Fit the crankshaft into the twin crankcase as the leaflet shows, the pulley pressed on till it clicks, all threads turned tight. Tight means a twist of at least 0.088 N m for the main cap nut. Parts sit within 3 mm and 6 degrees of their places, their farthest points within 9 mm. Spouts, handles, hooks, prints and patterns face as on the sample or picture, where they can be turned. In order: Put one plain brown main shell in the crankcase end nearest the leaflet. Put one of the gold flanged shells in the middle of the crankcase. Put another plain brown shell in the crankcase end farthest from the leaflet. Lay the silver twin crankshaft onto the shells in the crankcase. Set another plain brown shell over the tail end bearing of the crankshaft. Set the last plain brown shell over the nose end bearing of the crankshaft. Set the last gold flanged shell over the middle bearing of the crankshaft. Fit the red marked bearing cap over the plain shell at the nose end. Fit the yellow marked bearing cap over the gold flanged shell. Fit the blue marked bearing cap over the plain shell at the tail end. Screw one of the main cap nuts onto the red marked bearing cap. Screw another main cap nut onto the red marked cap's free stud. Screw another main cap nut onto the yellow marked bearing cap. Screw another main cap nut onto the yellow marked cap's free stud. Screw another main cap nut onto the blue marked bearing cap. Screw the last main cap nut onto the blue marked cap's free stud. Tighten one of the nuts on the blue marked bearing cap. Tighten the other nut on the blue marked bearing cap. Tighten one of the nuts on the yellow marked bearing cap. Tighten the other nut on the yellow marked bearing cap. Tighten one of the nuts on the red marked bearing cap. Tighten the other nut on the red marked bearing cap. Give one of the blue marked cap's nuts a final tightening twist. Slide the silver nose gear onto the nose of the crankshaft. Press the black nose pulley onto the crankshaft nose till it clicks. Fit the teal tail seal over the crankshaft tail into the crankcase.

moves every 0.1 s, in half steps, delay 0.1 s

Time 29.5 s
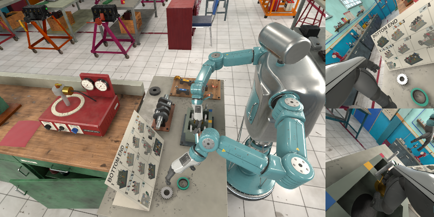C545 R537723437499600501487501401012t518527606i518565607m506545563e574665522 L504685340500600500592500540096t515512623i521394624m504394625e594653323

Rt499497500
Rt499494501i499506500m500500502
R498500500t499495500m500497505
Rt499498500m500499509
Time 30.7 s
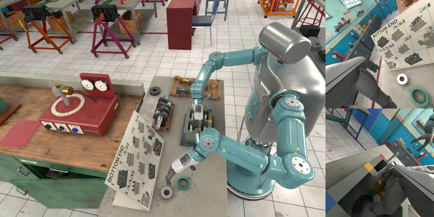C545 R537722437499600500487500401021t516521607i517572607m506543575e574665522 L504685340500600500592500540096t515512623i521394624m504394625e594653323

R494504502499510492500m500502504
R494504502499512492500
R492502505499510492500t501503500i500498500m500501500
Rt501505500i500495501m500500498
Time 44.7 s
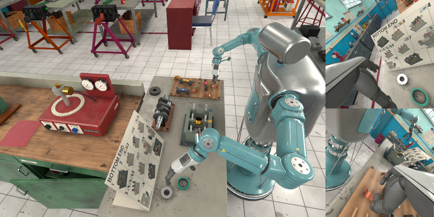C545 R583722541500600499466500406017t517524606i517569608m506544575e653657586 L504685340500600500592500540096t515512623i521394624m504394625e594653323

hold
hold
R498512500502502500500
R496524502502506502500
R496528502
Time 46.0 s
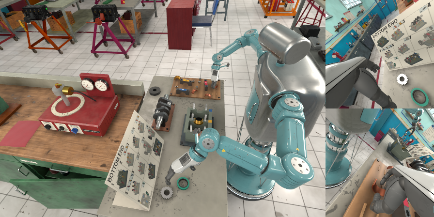C545 R582735541500600501464500407017t517525606i517569608m506544575e650660586 L504685340500600500592500540096t515512623i521394624m504394625e594653323

hold
R500502500i501495500
Ri500495500
Rt500501500
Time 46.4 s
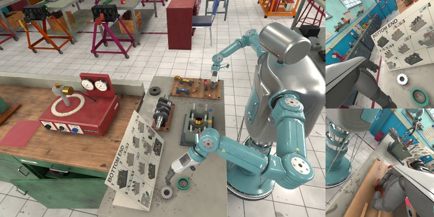C545 R582736541499600501464500407010t518529606i518564607m506544574e650660586 L504685340500600500592500540096t515512623i521394624m504394625e594653323

Rt500502500i500496500
Rt500503500i500496500
Rt500500499i500499500
Rt500502499i500498499m500500498
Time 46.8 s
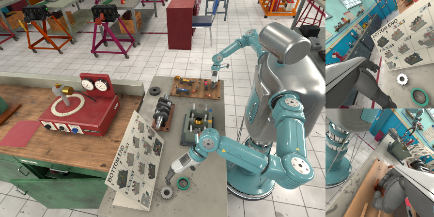C545 R582736541499600501464500407007t517530607i518561608m506543574e650660586 L504685340500600500592500540096t515512623i521394624m504394625e594653323

Rt500503498i500497498m500500497
Rt501504499i501496499m500500497
Rt501504498i501495498m500500497
Rm500500497
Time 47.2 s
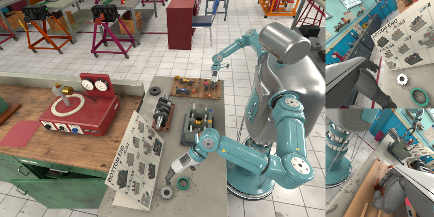C545 R582736541499600501464500407007t518531606i518561608m506544572e650660586 L504685340500600500592500540096t515512623i521394624m504394625e594653323

Rt500504498m500500497
R500500500
R500490500m500500497
R500476498
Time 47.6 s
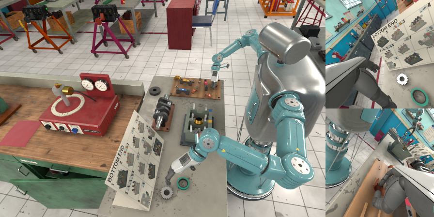C545 R582736541500600501464501407006t518531607i518561608m506544568e650660586 L504685340500600500592500540096t515512623i521394624m504394625e594653323

R495456490t500502498i500496498m500500497
R491440481500498500500t500501499i500498499m500501498
R481422463m500501500
R472410446500496498500m500500501e466488502
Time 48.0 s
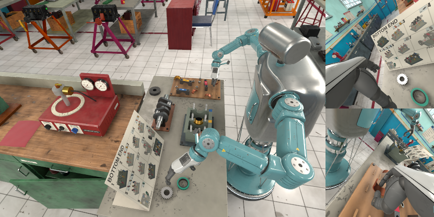C545 R581725538499600501464501407007t518531607i518561607m506544565e651659586 L504685340500600500592500540096t515512623i521394624m504394625e594653323

R465408432m500500502e444482500
R462412425500496500500
R460418421498496500500t500502498i500497499
R458422417498496500500
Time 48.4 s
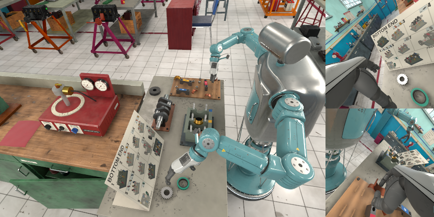C545 R573706524500600501467501406007t518531607i518561608m506544567e640655586 L504685340500600500592500540096t515512623i521394624m504394625e594652323

R456426413500494500500m500500499
R455430411500494500500
R453436407498494500500e401466457
R453440405e402460445
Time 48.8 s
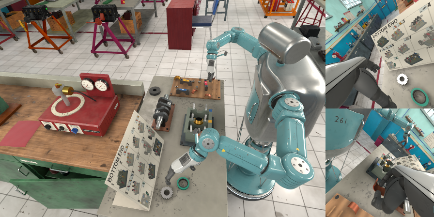C545 R564690505500600501471501404007t518531607i518561608m506544566e620651581 L504685340500600500592500540096t515512623i521394624m504394625e594652323

R451448401500496500500e405462437
R448458397500494502500e411468430
R448474395498494502500i501496498e414478420
R448492393498494500500t500503498i501495498m500500499e422488415
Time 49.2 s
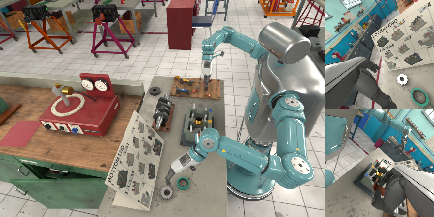C545 R553680483500600501475501403007t518531607i518561608m506544566e599643567 L504686340500600500592500540096t515512623i521394624m504394625e594652323

R449522399498494502500m500500498e432502417
R455554411498494502500t500504498
R467584436m500501498
R479598461
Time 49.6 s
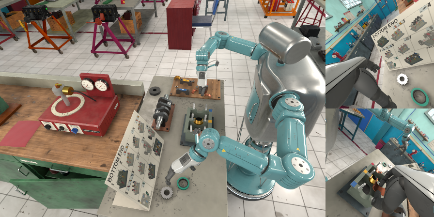C545 R543687463501600500479500402007t518531607i518561608m506544564e584643549 L504685340500600500592500540096t515512623i521394624m504394625e594652323

R491586483
R498560494500498502500e496526494
R500530498
R500510500500500500500
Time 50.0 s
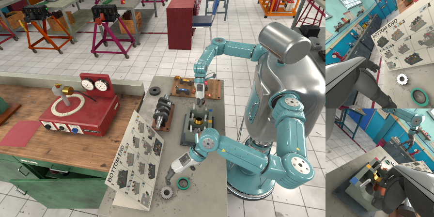C545 R541702459500600500480500402007t518531607i518561608m506545563e580652545 L504685340500600500592500540096t515512623i521394624m504394625e594652323

hold
hold
hold
R498504500506504504500
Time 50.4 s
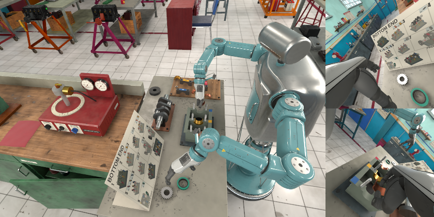C545 R541703459500600500479500402007t518531607i518561608m506545563e580652545 L504685340500600500592500540096t515512623i521394624m504394625e594652323

R496512500513508507500
R494524498519510509500
R494536500521510509500
R496546500515508507500
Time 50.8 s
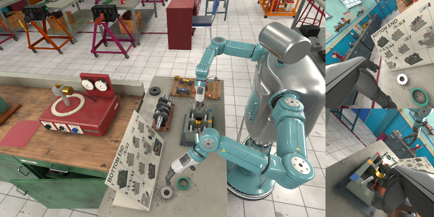C545 R540707460496599511474509404007t518531607i518561608m506545563e579650542 L504685340500600500592500540096t515512623i521394624m504394625e594652323

R500548500
R502540500e498514498
R500528500
R500522500
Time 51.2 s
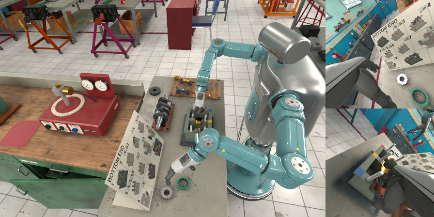C545 R540716460494599515471513405007t518531607i518561608m506545563e578651540 L504685340500600500592500540096t515512623i521394624m504394625e594652323

R500520500
R500522500
R498526502
R498520502
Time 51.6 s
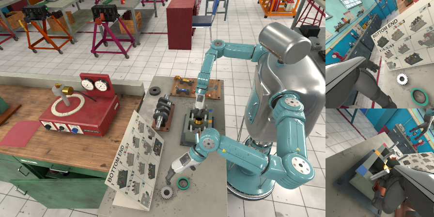C545 R540720459494599515471512405007t518531607i518560606m506545563e578653539 L504685340500600500592500540096t515512623i521394624m504394625e594653323

hold
hold
R500508502
R500502500t500503498i500498500
Rt500501499i500499500
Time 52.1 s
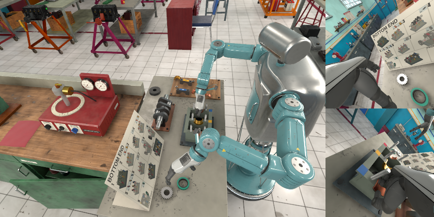C545 R540720459493599515471512405007t518531606i518560606m506545563e578654539 L504685340500600500592500540096t515512623i521394624m504394625e594653323

R500502500t500499500i500501500
Rt500498500
Rt500497501i500502500
Rt500497501i500503500
Rt499494500i499506500m500499502
Rt499494500i499506501m500499505
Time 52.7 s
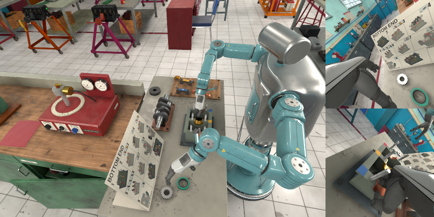C545 R540720459494599515471513405011t518528607i518563606m506545563e578654539 L504685340500600500592500540096t515512623i521394624m504394625e594653323

Rm500498507
Rt500499500m500498505
Rt500501500m500500506
Rm500501506
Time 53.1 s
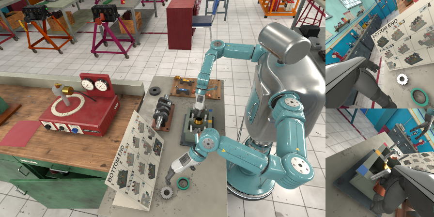C545 R540720459494599515471513405017t517523607i517568607m506543570e578654539 L504685340500600500592500540096t515512623i521394624m504394625e594653323

hold
R498500500m500501504
Ri500501501
R498498500
R500488500i500501500
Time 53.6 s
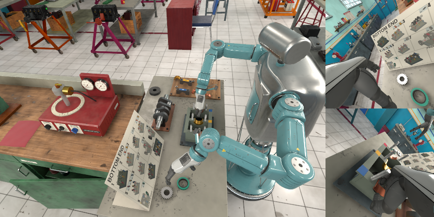C545 R540720459494599515471512405017t517525607i517569608m506544575e578654539 L504685340500600500592500540096t515512623i521394624m504394625e594653323

R502474500498502498500
R502458500494504496500
R502450500488506495500m500499499
R500446502486508495500m500499498e512482523
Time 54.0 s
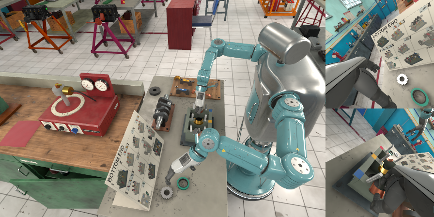C545 R541713459495599512469510405017t517525607i517570607m506544576e578652540 L504685340500600500592500540096t515512623i521394624m504394625e594653323

R500446502486510495500e512480521
R500452500488508495500e509482515
R500464500490506495500e507490512
R498478502e505500510
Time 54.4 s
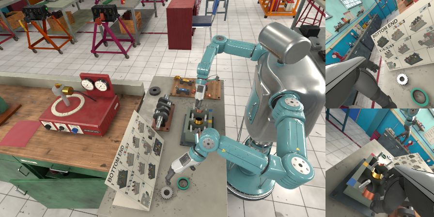C545 R541702459499600502464502407017t517525607i517570607m506543575e580648545 L504685340500600500592500540096t515512623i521394624m504394625e594652323

Re502500504
R500500500
hold
hold
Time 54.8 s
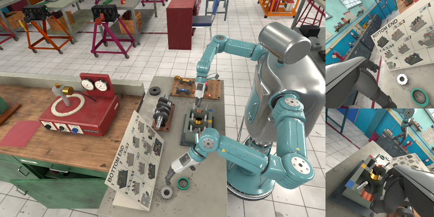C545 R541700459500600500463500407017t517525607i517570607m506543575e581648545 L504685340500600500592500540096t515512623i521394624m504394625e594652323

hold
R502514500498494500500t501505500i500495500
R502528498498488500500
R502534498500484500500i500495500
R502534498500484500500i500495500
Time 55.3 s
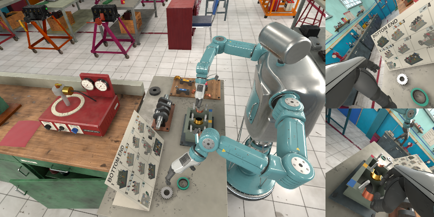C545 R541703459500600500467500406012t517528607i517566608m506543574e581650545 L504685340500600500592500540096t515512623i521394624m504394625e594652323

R502534498500488500500i501495500
R502534498t500501500i501495500
R502532500500496502500t500503500i501495500
R502530500t500504499i500495500
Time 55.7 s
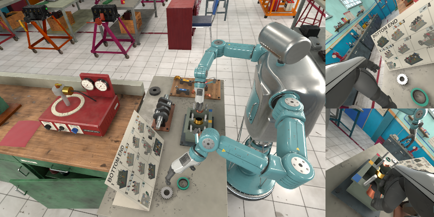C545 R541711459500600500475500403007t518530607i518561608m506543574e580656544 L504685340500600500592500540096t515512623i521394624m504394625e594652323

R500528500500500500500i500495500
R500528500t500504500i500495500
R500524500i501495500
R500520500t500503500i501496500e500504500
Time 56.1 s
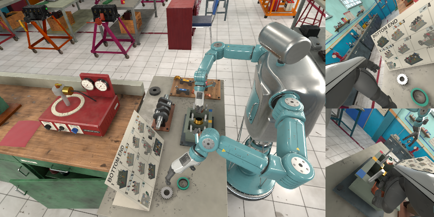C545 R541717459500600500476500403000t518534606i519555608m506543574e580659544 L504685340500600500592500540096t515512623i521394624m504394625e594652323

R500518500t500503500
R502520500t500503500
R502520502t500503501
Rt500503501
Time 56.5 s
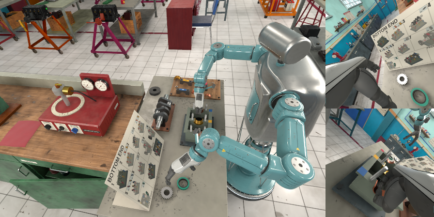C545 R541719458499600499476499403000t517538605i520550606m506543574e580660544 L504685340500600500592500540096t515512623i521394624m504394625e594652323

hold
R504518502t500503501
Rt500503501
hold
R504516502t500503501
R504504502t501503498i500497499m500500499
R504490502t502508495i501492496m500500497
